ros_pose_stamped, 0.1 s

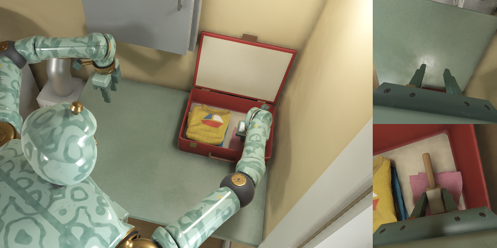R 729 -206 36, 28 9 -96, 39 -92 2, 37. L 467 235 191, 2 -5 -100, 92 39 0, 45. Base. Camera -27 -379 1114, 50 30 -81, 61 -79 8
right_pose: {position: {x: 0.7288, y: -0.2061, z: 0.0357}, orientation: {x: -0.969, y: -0.196, z: -0.146, w: 0.019}}
right_gripper: {position: 0.0369}
left_pose: {position: {x: 0.4672, y: 0.2345, z: 0.1911}, orientation: {x: 0.552, y: 0.833, z: -0.016, w: 0.020}}
left_gripper: {position: 0.0447}
base: {forward: 0.0000, left: 0.0000, turn_left: 0.000}

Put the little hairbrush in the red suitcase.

right_pose: {position: {x: 0.7288, y: -0.2061, z: 0.0360}, orientation: {x: -0.969, y: -0.196, z: -0.146, w: 0.019}}
right_gripper: {position: 0.0284}
left_pose: {position: {x: 0.4671, y: 0.2346, z: 0.1911}, orientation: {x: 0.552, y: 0.833, z: -0.016, w: 0.020}}
base: {forward: 0.0001, left: -0.0002, turn_left: -0.001}
